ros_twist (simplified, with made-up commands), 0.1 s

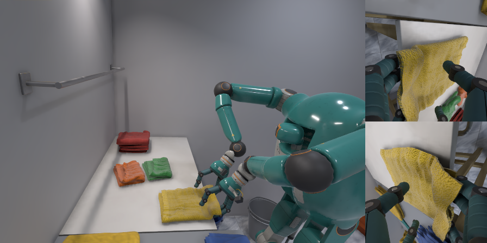R 465 -46 819, 63 17 -76, -78 5 -63, 52, tips 0 -36 146, 12 33 147, -12 33 147. L 466 73 822, 64 2 -77, 77 -1 64, 51, tips 0 36 146, 12 -32 146, -12 -32 146. Base. Camera 676 698 1356, -13 -95 -29, -99 11 6

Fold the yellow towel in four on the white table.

right_twist: {linear: {x: -0.009, y: -0.003, z: 0.001}, angular: {x: 0.00, y: 0.00, z: 0.00}}
right_gripper: {position: 0.043}
right_thumb: {thumb_x: 0.000, thumb_y: 0.015, thumb_z: 0.000}
right_index: {index_x: 0.000, index_y: -0.014, index_z: 0.000}
right_middle: {middle_x: 0.000, middle_y: -0.013, middle_z: 0.000}
left_twist: {linear: {x: -0.012, y: 0.000, z: -0.011}, angular: {x: 0.00, y: 0.00, z: 0.00}}
left_gripper: {position: 0.042}
left_thumb: {thumb_x: 0.000, thumb_y: -0.015, thumb_z: 0.000}
left_index: {index_x: 0.000, index_y: 0.014, index_z: 0.000}
left_middle: {middle_x: 0.000, middle_y: 0.013, middle_z: 0.000}
cmd_vel: {linear: {x: 0.000, y: 0.000}, angular: {z: 0.00}}
